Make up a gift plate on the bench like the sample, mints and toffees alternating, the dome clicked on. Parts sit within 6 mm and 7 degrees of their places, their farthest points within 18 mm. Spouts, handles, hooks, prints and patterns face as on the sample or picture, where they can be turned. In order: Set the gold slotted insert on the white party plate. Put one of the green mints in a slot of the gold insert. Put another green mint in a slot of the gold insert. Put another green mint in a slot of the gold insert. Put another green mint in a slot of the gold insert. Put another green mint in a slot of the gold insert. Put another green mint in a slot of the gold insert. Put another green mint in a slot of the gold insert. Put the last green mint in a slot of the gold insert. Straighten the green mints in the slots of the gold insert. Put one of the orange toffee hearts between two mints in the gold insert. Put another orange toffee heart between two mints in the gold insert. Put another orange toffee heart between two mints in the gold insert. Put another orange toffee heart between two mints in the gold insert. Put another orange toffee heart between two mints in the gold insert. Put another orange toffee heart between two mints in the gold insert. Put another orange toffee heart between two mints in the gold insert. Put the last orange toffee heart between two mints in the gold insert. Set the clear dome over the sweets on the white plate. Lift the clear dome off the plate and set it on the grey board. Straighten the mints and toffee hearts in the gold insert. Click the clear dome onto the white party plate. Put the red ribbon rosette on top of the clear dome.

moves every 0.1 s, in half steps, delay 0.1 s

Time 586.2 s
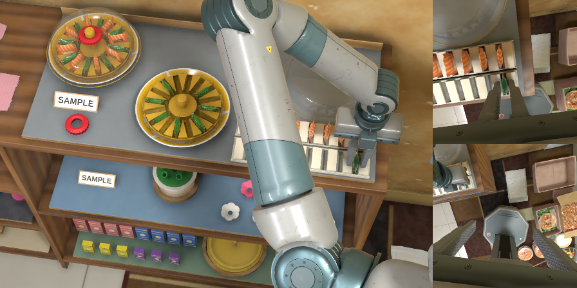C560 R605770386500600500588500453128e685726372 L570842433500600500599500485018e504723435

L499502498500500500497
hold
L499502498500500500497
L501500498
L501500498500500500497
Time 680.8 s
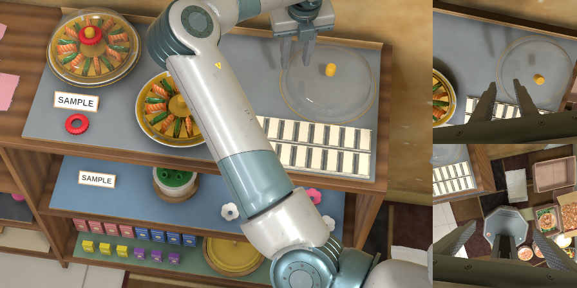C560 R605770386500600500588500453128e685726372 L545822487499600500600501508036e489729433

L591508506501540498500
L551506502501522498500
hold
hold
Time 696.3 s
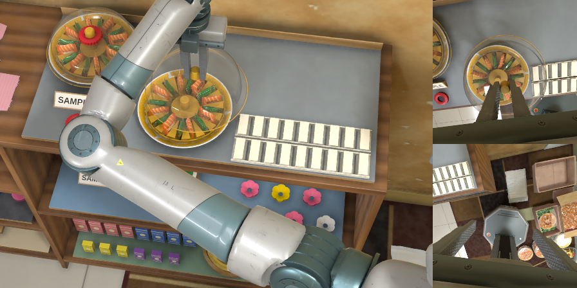C560 R604770386500600500588500453128e685726372 L488809470499600500599501485021e444762404

L659506534
L659506534
L659506534
L660504536501500496500
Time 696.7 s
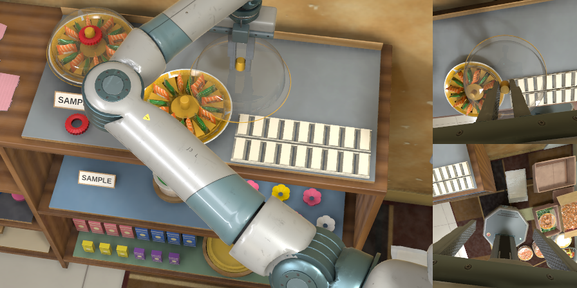C560 R605770386500600500588500453128e685726372 L510810476499600500599501485021e454746413

L660504536
L660508536e633448573
L655522535e634466571
L648540533e631486567
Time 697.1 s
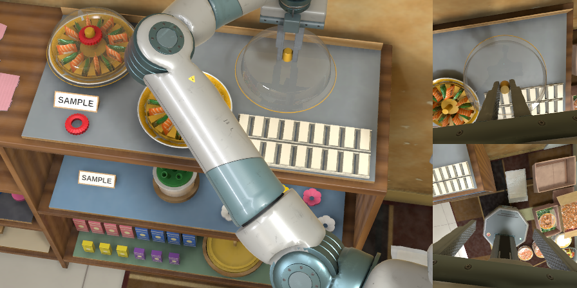C560 R605770386500600500588500453128e685726372 L539811483499600499599500486021e480731428

L620556527
L586568518
L548576509
L521582502
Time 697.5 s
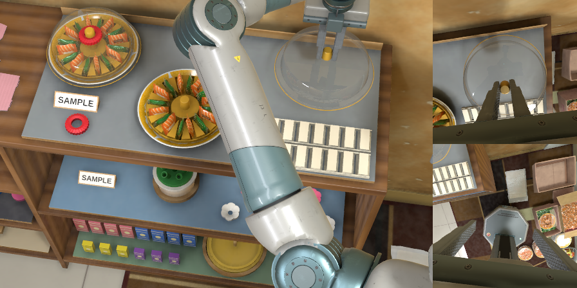C560 R605770386500600500588500453128e685726372 L558820488500600499599500485021e495732436

L506570498
L501554498
L499532498
L501518498500500500512
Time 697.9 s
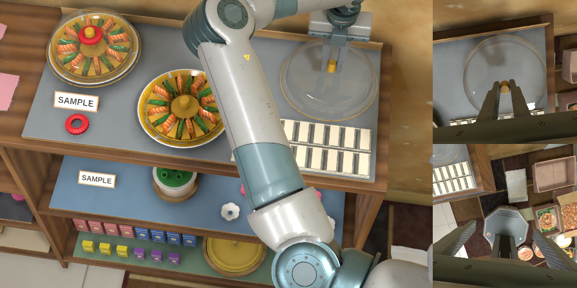C560 R604770386500600500588500453128e685726372 L559830488500600500599500485021e496736438

hold
L499504498
L499502498
hold
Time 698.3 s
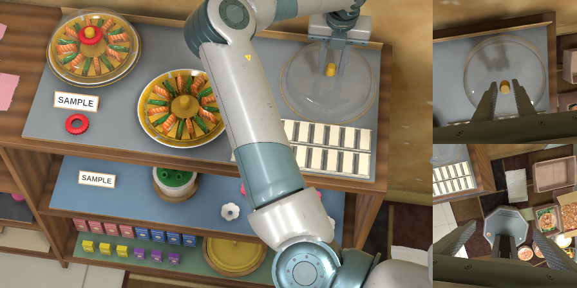C560 R605770386500600500588500453128e685726372 L559833488500600500599500485033e496737439

hold
L501486498
L501472498
L501450498
L497440497
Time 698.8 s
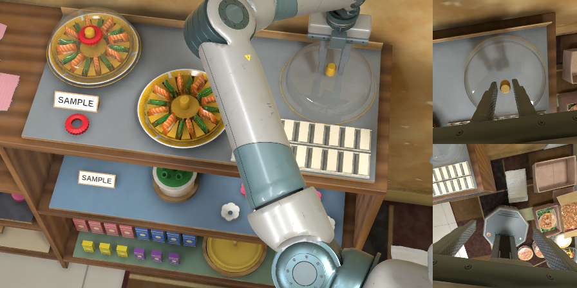C560 R605770386500600500588500453128e685726372 L559830488500600500599500485033e496735438

L487448491502504499500
L468470482500510500500
L435488466500520500500
L402496455501530502526e399520460
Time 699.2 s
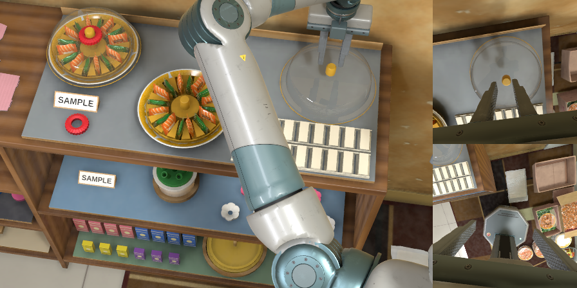C560 R605770386500600500588500453128e685726372 L556822487501600500598499482033e490733435

L377498445501536502500
L366500438500540500500
L364500436500540500500
L364500436500542500500
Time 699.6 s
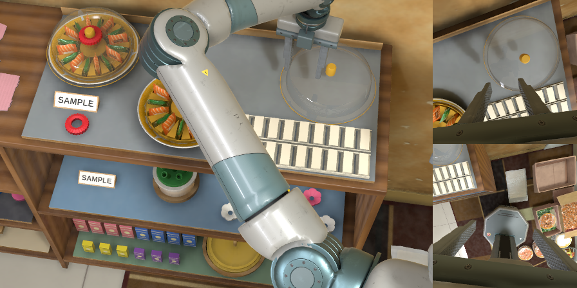C560 R604770386500600500588500453128e685726372 L537822478501600500593499463059e468740424

L364502436499542502500
L363502434499542502500
L363502434499540502500
L363504434499540502500
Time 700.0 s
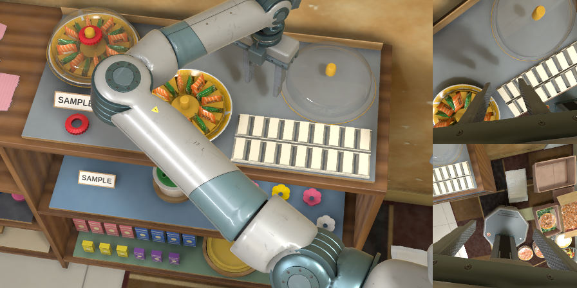C560 R605770386500600500588500453128e685726372 L514822468501600501581499442059e448757408

L364510436499540502500
L371516440499538502500e456662423
L397522452499532502500
L426522465499522504500
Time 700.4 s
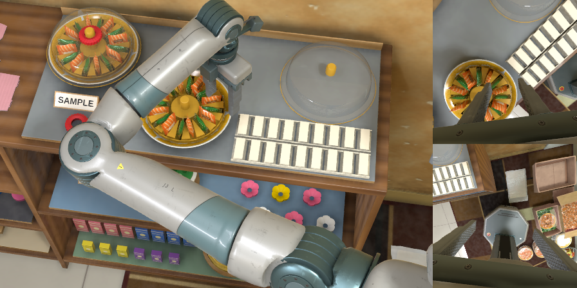C560 R604770386500600500588500453128e685726372 L492824458502600501566499425059e438785394

L457516479e491528475
Le495504491
hold
hold
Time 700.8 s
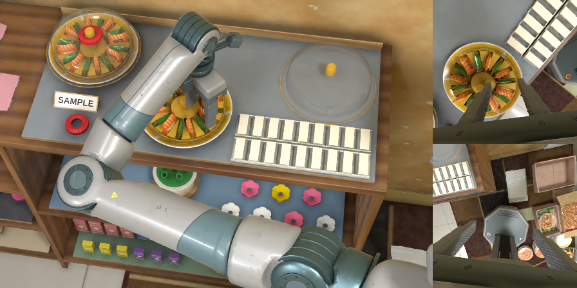C560 R605770386500600500588500453128e685726372 L485826455500600500560500420059e437790391

hold
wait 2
L498524494495502505500
L496546493491504511500
L496552493491504513500
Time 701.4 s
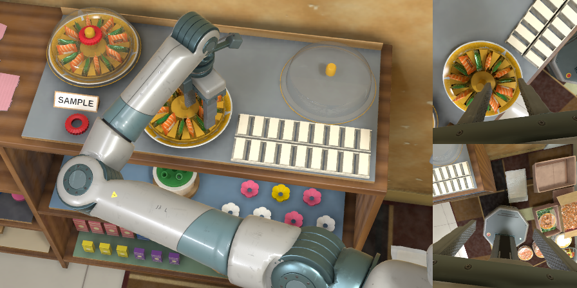C560 R605770386500600500588500453128e685726372 L485828454499600499560500420059e437789391

L497540497
L499520498
hold
hold
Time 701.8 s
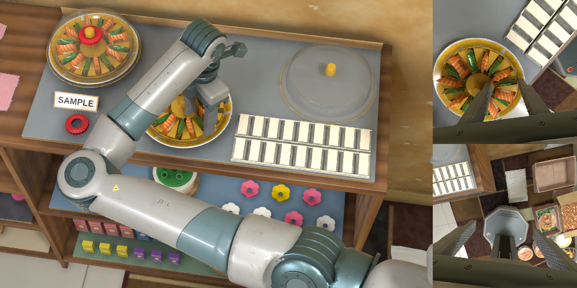C560 R605770386500600500588500453128e685726372 L484834454494600496559500419059e438788392

L501502498500500500497
hold
L501500498500500500497
hold
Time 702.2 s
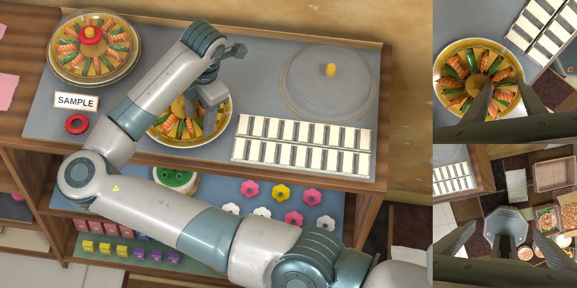C560 R605770386500600500588500453128e685726372 L484834454494600495559500419053e438788392

L501500498502500499497
hold
L501500498500500500497
hold
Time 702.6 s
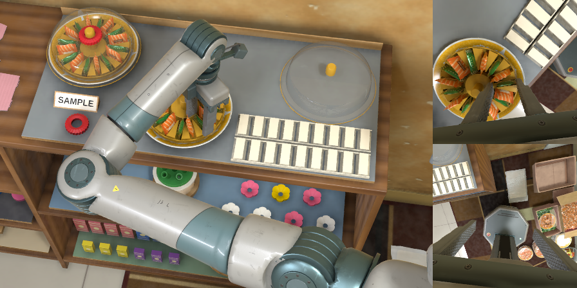C560 R605770386500600500588500453128e685726372 L484834454494600496559500419051e438788392

hold
L499496498
L499492496501500498500
L499488496506500492500
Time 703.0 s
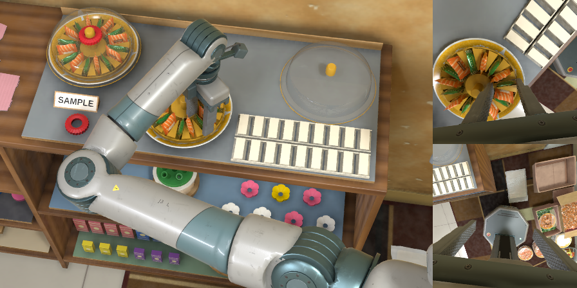C560 R605770386500600500588500453128e685726372 L484834454494600495559500419050e438788392

L499488496511500487500e494524477
L499492496514500482500e491530467
L499496496514500482500e488522464
L499504496
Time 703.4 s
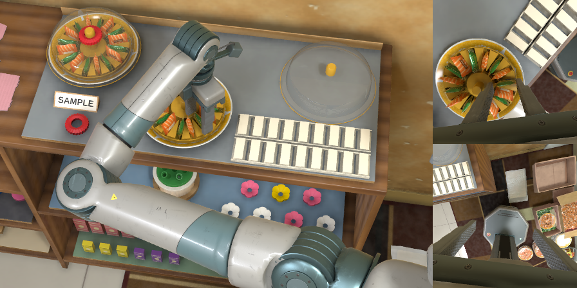C560 R605770386500600500588500453128e685726372 L484832454502600501559500419050e436794387

L501508498e491496484
L501512498e493492491
L501512498
hold
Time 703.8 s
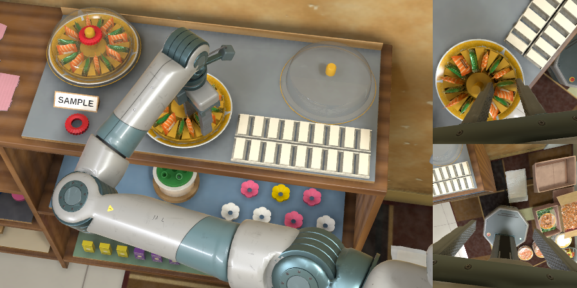C560 R605770386500600500588500453128e685726372 L484833454506600504559500419050e435794384

L499506498
hold
L501502498502500499509
hold
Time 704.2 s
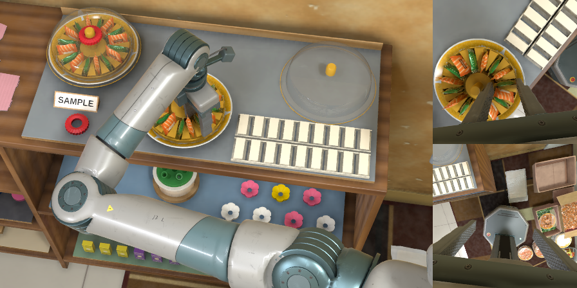C560 R605770386500600500588500453128e685726372 L484834454506600504559500419050e435794384

L501500498
hold
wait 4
L502500499
hold
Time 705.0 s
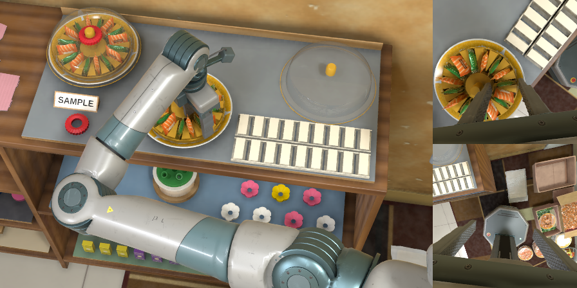C560 R605770386500600500588500453128e685726372 L484834454506600505559500419059e435794384

hold
hold
L499476498
L501454498500498500500
L503446503498488501500
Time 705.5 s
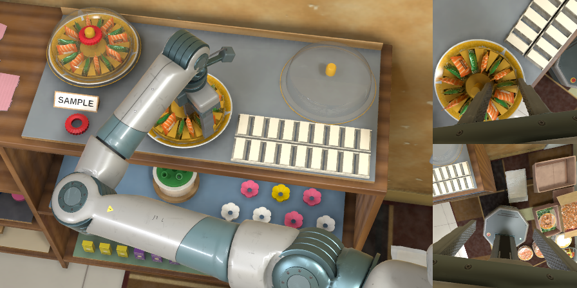C560 R604770386500600500588500453128e685726372 L484833454506600505559500419059e435793385

L508460508498474501500
L516474520497448503500
L523486531495424505500
L530492539493408506500
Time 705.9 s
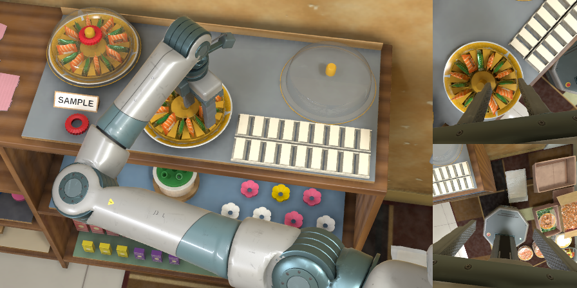C560 R605770386500600500588500453128e685726372 L486826456504600504573500431059e436787390

L532500541491404505500
L526504534492420502500
L519506524496442501500
L510504512498468501500
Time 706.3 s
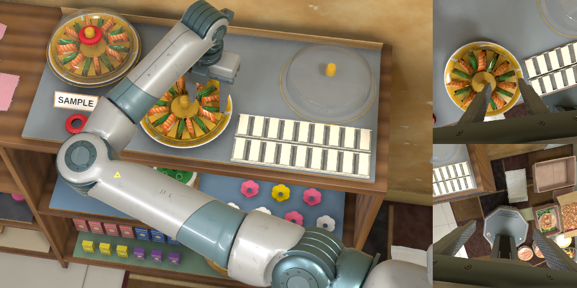C560 R605770386500600500588500453128e685726372 L490826463500600500597500475059e439776398

L505502503
hold
L501500498502498499500
hold
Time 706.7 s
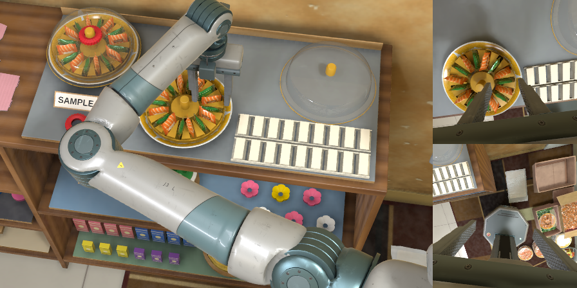C560 R604770386500600500588500453128e685726372 L491826464500600499599500485059e440775399

hold
hold
L501526502510500497500
L499548504520500497500
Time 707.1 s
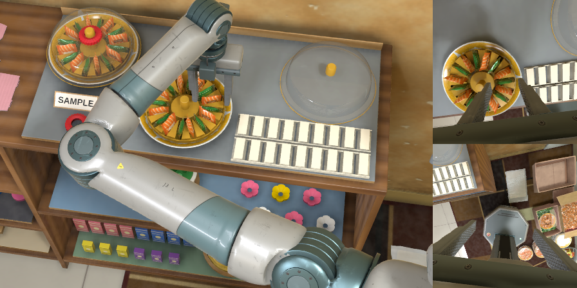C560 R605770386500600500588500453128e685726372 L491826464500600500599500485059e440776398

L499554504e486538471
L499538502512500499500e490522480
L500518500e496502493
Le500498500
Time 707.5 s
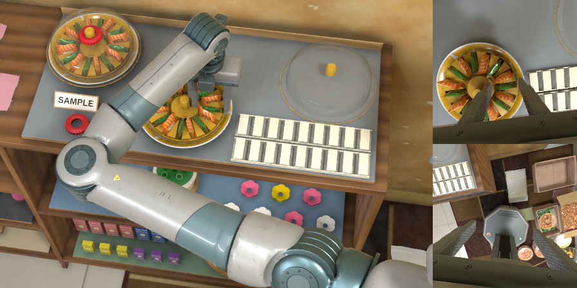C560 R604770386500600500588500453128e685726372 L491834465502600509599500485059e438782394

L501502498
L501502498500500500497
hold
L499500498500500500497
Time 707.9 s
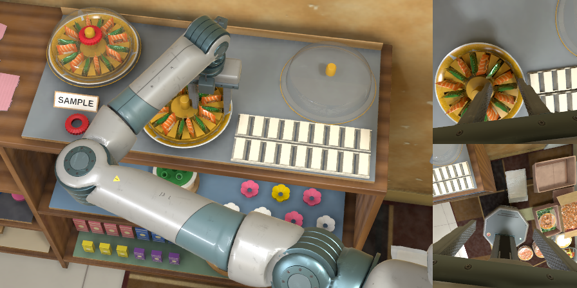C560 R605770386500600500588500453128e685726372 L491834465501600509599500485056e438782394

hold
L501498498500500500497
L501500498
L501500498500500500497
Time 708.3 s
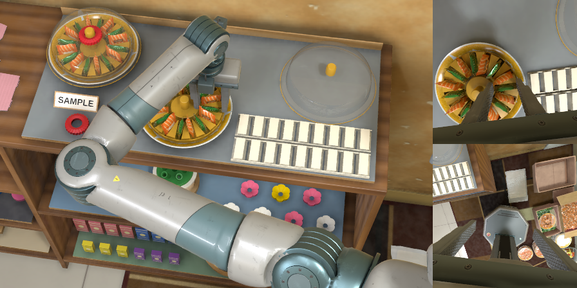C560 R605770386500600500588500453128e685726372 L491834465501600509599500485051e438782394

hold
hold
L501496498
L501490498
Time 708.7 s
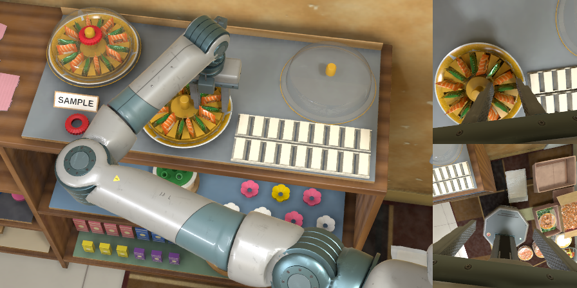C560 R605770386500600500588500453128e685726372 L491834465502600509599500485050e438782394

L501488498490500503500
L500488500480500503500
L500492500472500504500
L502496501470500504500
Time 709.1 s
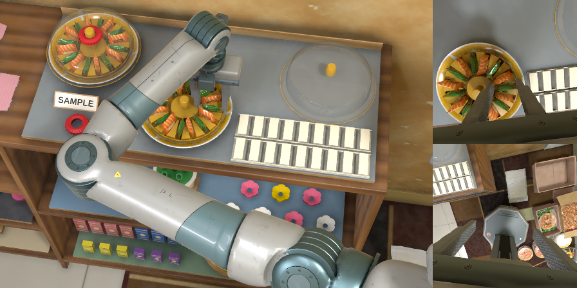C560 R604770386500600500588500453128e685726372 L491832466500600502599500485050e440776398

L502502499478500504500
L501508498
L499512496
L499512496
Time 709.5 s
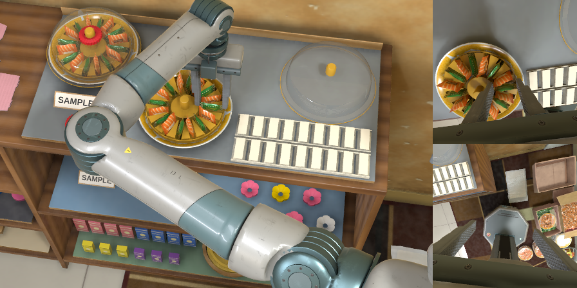C560 R605770386500600500588500453128e685726372 L491833466499600490599500485050e443770403

L499510498
hold
hold
L501500498500500500509
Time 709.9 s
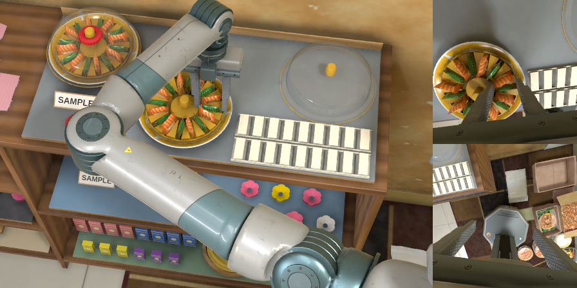C560 R604770386500600500588500453128e685726372 L491834466499600490599500485050e442770403

hold
hold
hold
hold
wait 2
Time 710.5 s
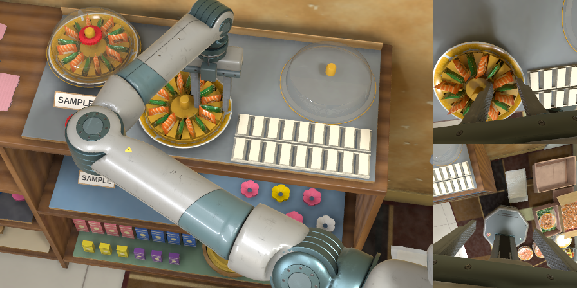C560 R605770386500600500588500453128e685726372 L491834466499600490599500485059e443770403

hold
hold
hold
L501476498
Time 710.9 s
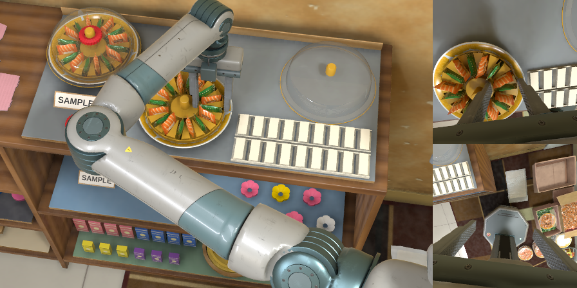C560 R605770386500600500588500453128e685726372 L491834466499600490599500485059e443770403

L502452499502496499497
L502442506506478500500
L500452515510458499497
L499476519515442500500
